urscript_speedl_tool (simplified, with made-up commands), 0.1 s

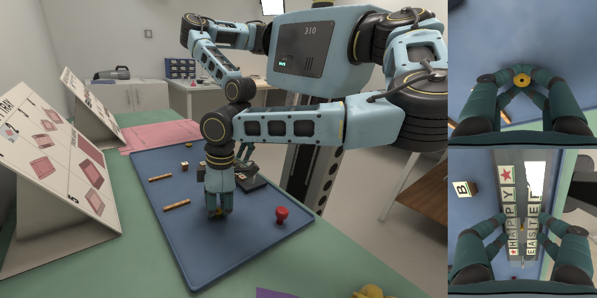R 53 319 579, 0 100 0, 84 0 54, 46, tips 19 -31 131, 19 31 131, -19 31 131, -19 -31 131. L 3 352 376, 0 100 0, 20 0 -98, 0, tips 19 6 131, 19 -7 131, -19 -8 131, -19 6 131. Base. Camera 374, 2 44 90, 100 -6 0

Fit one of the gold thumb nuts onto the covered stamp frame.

right: speedl(in_tool([0.001, -0.004, -0.036, 0.00, 0.00, 0.00]), a=5)
right: rq_move(150)
right: set_thumb([0.000, 0.000, 0.000])
right: set_index([0.000, 0.000, 0.000])
right: set_middle([0.000, 0.000, 0.000])
right: set_ring([0.000, 0.000, 0.000])
left: speedl(in_tool([0.000, 0.000, 0.000, 0.00, 0.00, 0.00]), a=5)
left: rq_move(255)
left: set_thumb([0.000, 0.000, 0.000])
left: set_index([0.000, 0.000, 0.000])
left: set_middle([0.000, 0.000, 0.000])
left: set_ring([0.000, 0.000, 0.000])
set_base([0.000, 0.000, 0.00])
